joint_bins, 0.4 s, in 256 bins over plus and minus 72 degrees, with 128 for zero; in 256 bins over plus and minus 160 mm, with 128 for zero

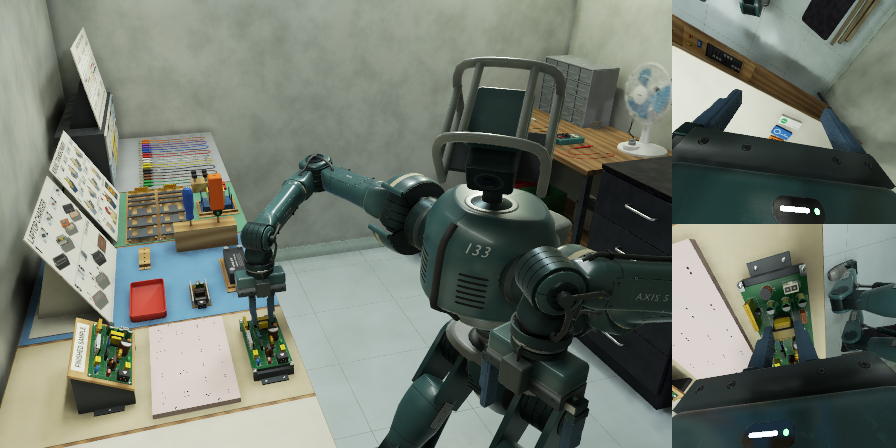R joints 110 87 -120 122 -93 77 142, 344 -375 56, 3 6 -100, -95 30 -1, 28. L joints -4 121 25 108 125 -97 28, 350 366 316, 0 0 -100, 0 100 0, 110. Torso joints 352. Base. Camera 869 710 865, -51 -75 -43, -83 56 0

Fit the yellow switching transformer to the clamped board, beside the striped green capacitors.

128 128 128 128 128 128 128 0 128 128 128 128 128 128 128 255 128 128 128 128
